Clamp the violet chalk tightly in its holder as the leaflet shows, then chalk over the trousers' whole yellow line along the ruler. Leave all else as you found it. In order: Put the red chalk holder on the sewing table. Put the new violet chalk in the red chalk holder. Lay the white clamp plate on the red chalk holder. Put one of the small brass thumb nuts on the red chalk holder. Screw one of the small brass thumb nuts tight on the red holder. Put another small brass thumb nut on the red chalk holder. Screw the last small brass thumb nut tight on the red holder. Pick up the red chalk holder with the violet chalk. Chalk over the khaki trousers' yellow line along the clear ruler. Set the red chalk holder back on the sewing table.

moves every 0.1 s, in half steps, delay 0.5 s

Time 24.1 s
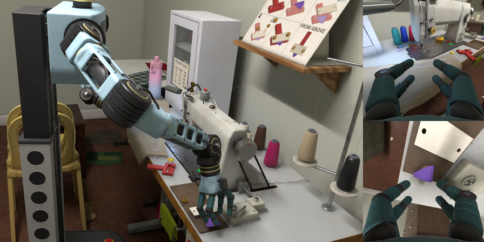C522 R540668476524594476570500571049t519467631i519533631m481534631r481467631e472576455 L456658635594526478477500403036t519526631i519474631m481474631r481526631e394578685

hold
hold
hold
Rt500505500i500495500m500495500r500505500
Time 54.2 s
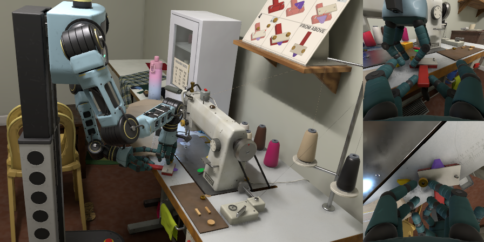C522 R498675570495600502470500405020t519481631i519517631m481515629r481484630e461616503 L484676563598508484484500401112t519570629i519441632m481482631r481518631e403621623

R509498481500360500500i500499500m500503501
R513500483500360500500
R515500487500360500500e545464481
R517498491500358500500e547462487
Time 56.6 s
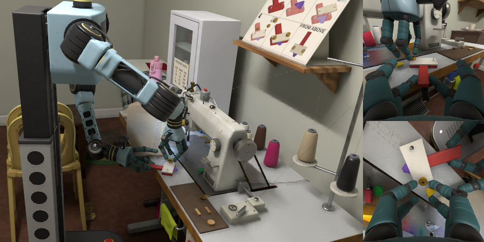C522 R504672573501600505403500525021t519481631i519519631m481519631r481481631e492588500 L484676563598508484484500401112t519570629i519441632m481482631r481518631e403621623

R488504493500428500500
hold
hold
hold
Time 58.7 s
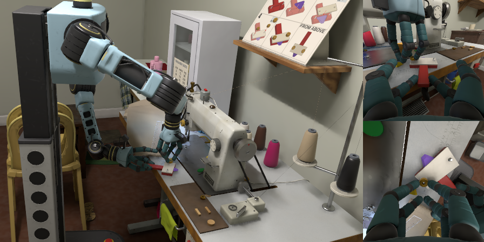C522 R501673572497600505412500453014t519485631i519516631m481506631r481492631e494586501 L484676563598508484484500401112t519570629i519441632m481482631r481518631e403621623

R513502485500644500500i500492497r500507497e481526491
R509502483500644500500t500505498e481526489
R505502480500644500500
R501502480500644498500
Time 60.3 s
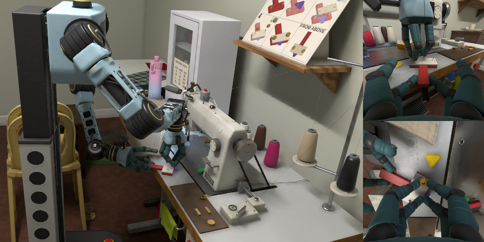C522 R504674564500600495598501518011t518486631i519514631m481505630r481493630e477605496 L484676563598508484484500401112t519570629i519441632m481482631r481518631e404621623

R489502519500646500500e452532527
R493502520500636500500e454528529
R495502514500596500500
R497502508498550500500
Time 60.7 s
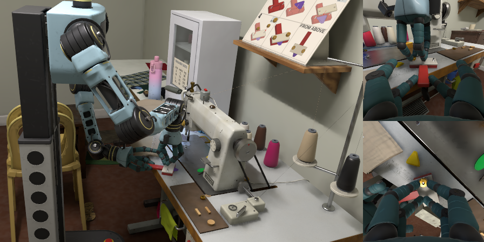C522 R500674565496600496577501437011t518486631i519514630m481505630r481493630e470611498 L484676563598508484484500401112t519570629i519441632m481482631r481518631e404621623

hold
hold
hold
hold
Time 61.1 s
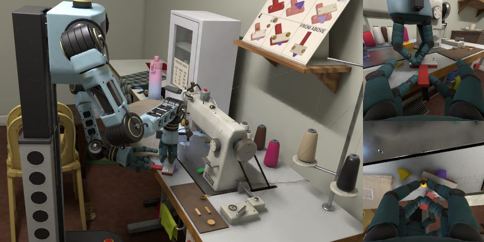C522 R499674568494600500505501400011t518486631i519514630m481505630r481493630e463615502 L484676563598508484484500401112t519570629i519441632m481482631r481518631e404621623

Rt500503499i500496499m500497499r500504499
Rt500501500i500501500m500499500r500500499
Rt500498500i500502500m500502500r500498500
Rt500496500i500504500m500504500r500496500
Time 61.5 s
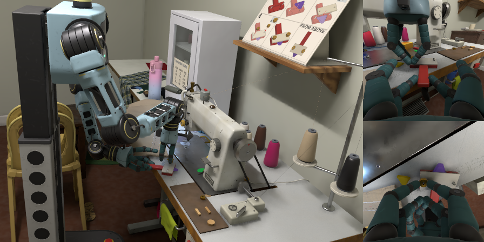C522 R499674568495600500491500400012t518486631i519515631m481506631r481493631e462616503 L484676563598508484484500401112t519570629i519441632m481482631r481518631e404621623

Rt500493500i500506500m500512500r500490500
Rt500493500i500506500r500490500
Rt500498500i500502500m500509500
Rt500501500i500499500
R498494496500474498500
R499488490500428498500
R503486482500386500500
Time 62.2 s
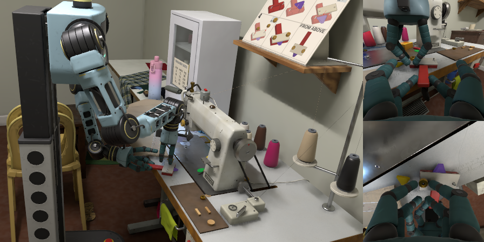C522 R499674568494600500491500400024t518479631i519520631m481514631r481485631e462616503 L484676563598508484484500401112t519570629i519441632m481482631r481518631e403621623

R505490480500362500500e550468470
R511496481500356502500
R513498483500354502500
R517498487500354502500
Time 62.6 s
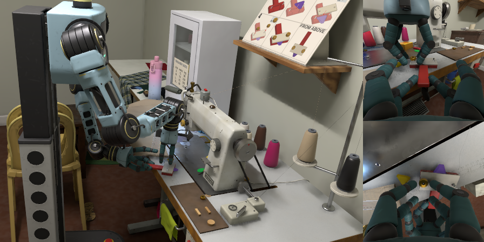C522 R499673568495600499507500400022t518480631i519519631m481519631r481481631e463615502 L484676563598508484484500401112t519570629i519441632m481482631r481518631e403621623

R519498493500354500500
R520500497500354500500e543462491
R520500501500354500500e542462495
R520498505500354500500e540462499
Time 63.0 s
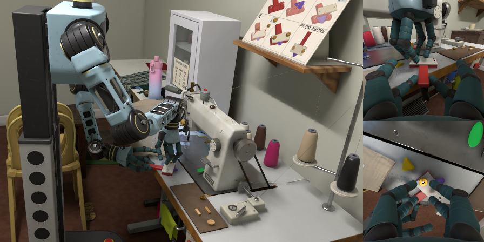C522 R500672565497600496572499430022t518480631i519519631m481519631r481481631e470611498 L484676563598508484484500401112t519570629i519441632m481482631r481518631e404621623

R517498509500354500500e536466503
R515498515500354500500e532468506
R511500519500354500500e529468508
R506498523500354500500
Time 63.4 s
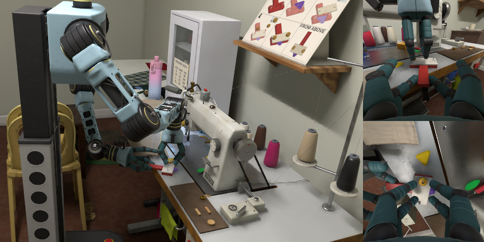C522 R504672564502600495598500522022t518480631i519519631m481519631r481481631e479603496 L484676563598508484484500401112t519570629i519441632m481482631r481518631e404621623

R502498522500354500500
R496498522500354500500
R492498522500354500500
R487498519500354500500
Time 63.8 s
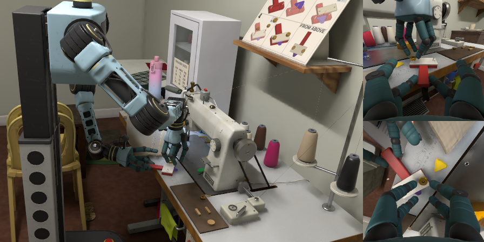C522 R507672566505600498546500589022t518480631i519519631m481519631r481481631e485598496 L484676563598508484484500401112t519570629i519441632m481482631r481518631e403621623

R485498517500354500500
R481498513500354500500e521470514
R477500510500354500500e521470514
R476500504500354500500
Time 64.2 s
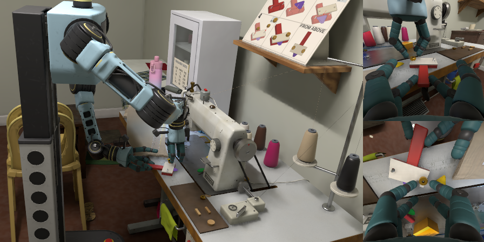C522 R507672570505600502461500592022t518480631i519519631m481519631r481481631e489593498 L484676563598508484484500401112t519570629i519441632m481482631r481518631e404621623

R476500498500354500500
R476500494500354500500
R479504490500354500500
R483506491500380500500
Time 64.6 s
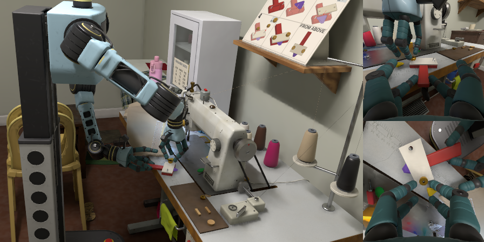C522 R505672573502600505404500529022t518480631i519519631m481519631r481481631e492588500 L484676563598508484484500401112t519570629i519441632m481482631r481518631e404621623

R490504493500426500500
hold
hold
hold
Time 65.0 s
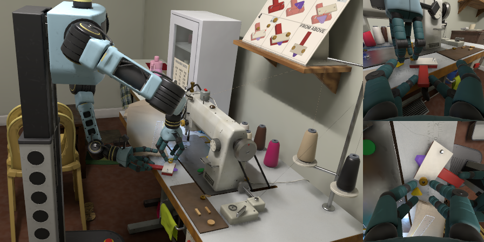C522 R501673572497600504417500445022t518480631i519519631m481519631r481481631e494584501 L484676563598508484484500401112t519570629i519441632m481482631r481518631e403621623

hold
R498498500500502500500t500505500i500496500m500496500r500504500
R498498500500506500500
Rt500505500i500496500m500496500
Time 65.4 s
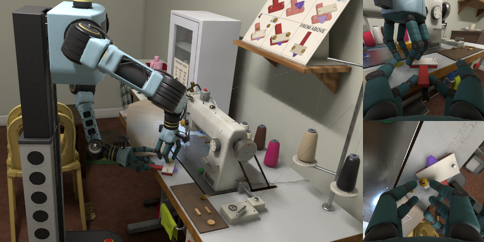C522 R499673571496600503439500421022t518480631i519519631m481519631r481481631e495583502 L484676563598508484484500401112t519570629i519441632m481482631r481518631e403621623

R500500502500508500500t500505500i500496500m500496500r500504500
R500500502500508500500t500505500i500496500m500496500r500504500
R500500502500508500500t501500500i500496500m500496500r500504500
R498500500500506498500i500501500m500496500r500504500
R500500502500514500500m500496501r500504501
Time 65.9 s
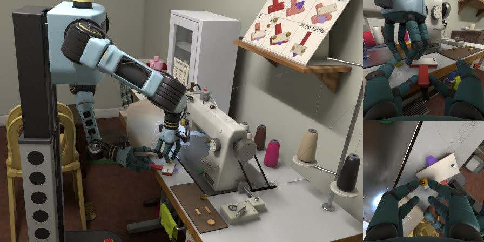C522 R499673571496600503437500422014t518485631i519516631m481515631r481485631e495583502 L484676563598508484484500401112t519570629i519441632m481482631r481518631e403621623

R506502504500552500500m500496501r500504501e498504502
R511504509500596500500m500495500r500504500
R515504509500628500500t500501499i500499499m500498499r500501499
R518504505500640500500t500506498i500491497m500492496r500508496
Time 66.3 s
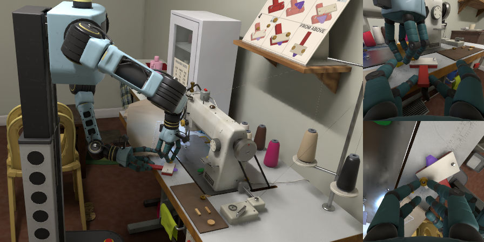C522 R500673571496600503434500425011t518487631i519514631m481512631r481488631e495583502 L484676563598508484484500401112t519570629i519441632m481482631r481518631e403621623

R520502501500644500500
R520502495500644500500
R517502491500644500500
R515502487500644500500e485522491
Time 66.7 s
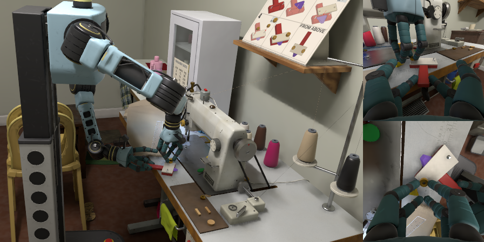C522 R502674572498600505407500462014t519486631i519516631m481507631r481492631e494585502 L484676563598508484484500401112t519570629i519441632m481482631r481518631e403621623

R511502485500644500500
R509502483500644500500
R505502480500644500500
R499502480500644500500
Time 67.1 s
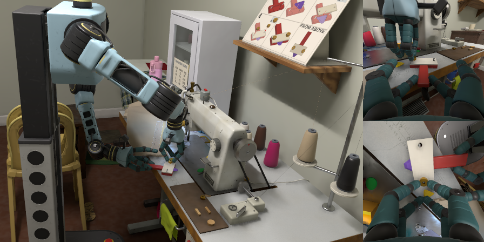C522 R505674572502600505411500546011t519487631i519514631m481506630r481494630e491590500 L484676563598508484484500401112t519570629i519441632m481482631r481518631e403621623

R495502480500644498500
R491502479500646498500e475528490
R487502481498646500500e475528492
R483502485500644500500e472530494
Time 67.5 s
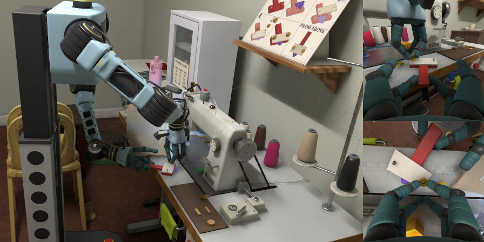C522 R508674569504600502467500594011t519487631i519514630m481506630r481494630e489593499 L484676563598508484484500401112t519570629i519441632m481482631r481518631e404621623

R481502489500644500500e468532498
R478502492500644500500
R478502496498644500500
R476502500498644500500
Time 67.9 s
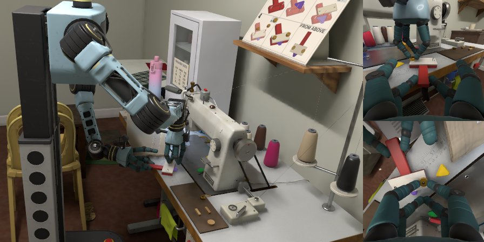C522 R507674565504600497560500580011t519487631i519514630m481506630r481494630e483599496 L484676563598508484484500401112t519570629i519441632m481482631r481518631e404621623

R478502504498646500500
R479502509498646500500e459534513
R483502513498644500500e459532517
R485502517498644498500e456530523
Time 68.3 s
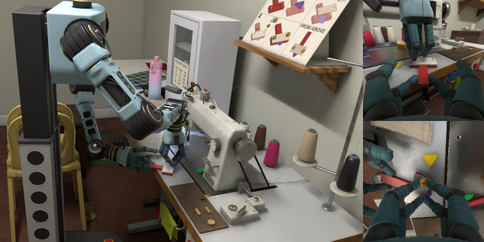C522 R503674564500600495600501507011t519487631i519514630m481506630r481494630e477605496 L484676563598508484484500401112t519570629i519441632m481482631r481518631e404621623

R489502519498644498500e452530527
R493502520500636500500e454526529
R495502514500596500500
R497502508500552500500
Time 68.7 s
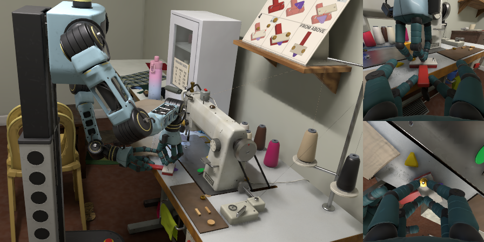C522 R500674565496600497570501429010t519487631i519514630m481506630r481494630e470611498 L484676563598508484484500401112t519570629i519441632m481482631r481518631e404621623

hold
hold
hold
hold
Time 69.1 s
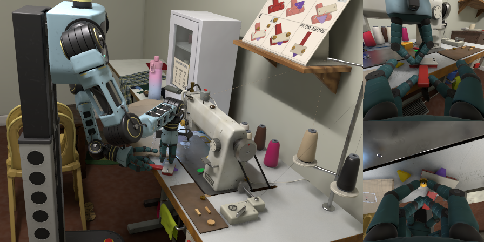C522 R499674568494600500499500400010t519487631i519514630m481506630r481494630e463615502 L484676563598508484484500401112t519570629i519441632m481482631r481518631e404621623

Rt500503499i500497499m500497499r500503499
Rt500499500i500499500m500499500r500499500
Rt500498500i500502500m500502500r500498500
Rt500496500i500504500m500504500r500496500
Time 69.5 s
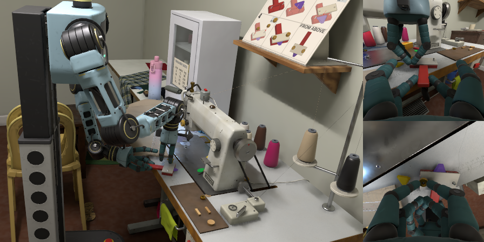C522 R499674569495600501491500400012t519486631i519514631m481506631r481493630e462616503 L484676563598508484484500401112t519570629i519441632m481482631r481518631e404621623

Rt500494500i500507500m500511500r500490500
Rt500494500i500507500m500511500
Rt500498500i500503500r500492500
Ri500499500
R498496496500472500500t500502500
R501490488500426500500
R503486482500386500500
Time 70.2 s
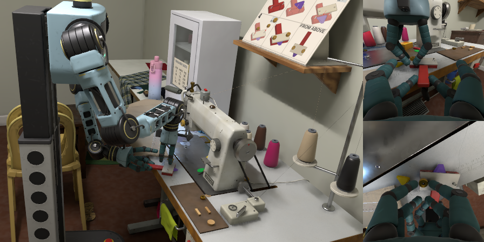C522 R499674568495600501491500400021t519481631i519519631m481512631r481487631e462616503 L484676563598508484484500401112t519570629i519441632m481482631r481518631e404621623

R505490480500364500500e550470470
R509494483500356500500e552466472
R513498483500354500500e550464478
R517498487500354500500e545464483
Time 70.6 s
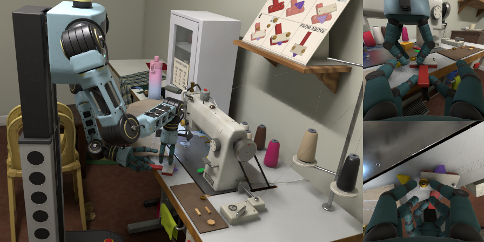C522 R499674568495600500507500400022t519481631i519519631m481518631r481481631e463615502 L484676563598508484484500401112t519570629i519441632m481482631r481518631e404621623

R519498491500354500500e543464487
R520500497500354500500e543464493
R522500502500354500500
R520500505500354500500
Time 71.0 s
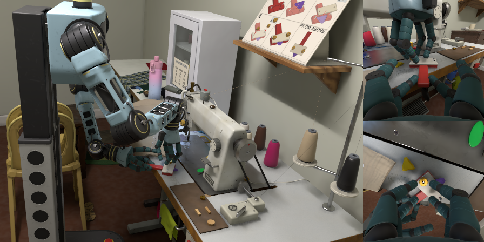C522 R500673565497600496579500439021t519481631i519519631m481519631r481481631e472610497 L484676563598508484484500401112t519570629i519441632m481482631r481518631e403621623

R517498511500354500500
R515498515500354500500
R511498519500354500500
R507498521500354500500e531466510
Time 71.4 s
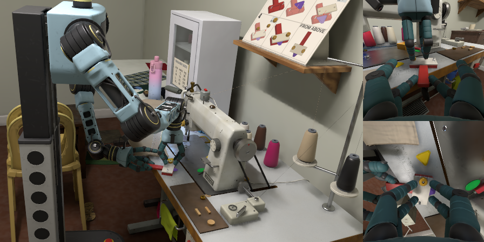C522 R504673564501600495599499511021t519481631i519519631m481519631r481481631e477605496 L484676563598508484484500401112t519570629i519441632m481482631r481518631e404621623

R502498522500354500500e529466512
R498498522500354500500e527468514
R492498522500354500500e523470514
R487498519500354500500
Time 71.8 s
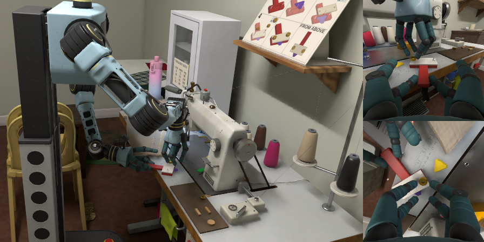C522 R507673566505600498546500589021t519481631i519519631m481519631r481481631e484598496 L484676563598508484484500401112t519570629i519441632m481482631r481518631e403621623

R483498517500354500500
R481500513500354500500
R479500509500354500500
R478500504500354500500
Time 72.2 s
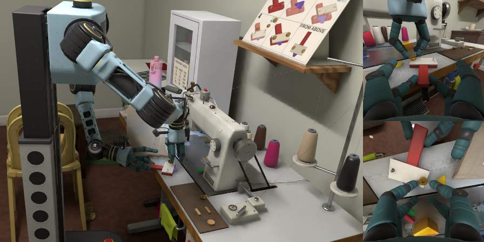C522 R507673570505600502461500592021t519481631i519519631m481519631r481481631e489593498 L484676563598508484484500401112t519570629i519441632m481482631r481518631e403621623

R476498500500354500500e517472509
R476500494500354500500e517470509
R479504490500354500500
R483506491500380500500
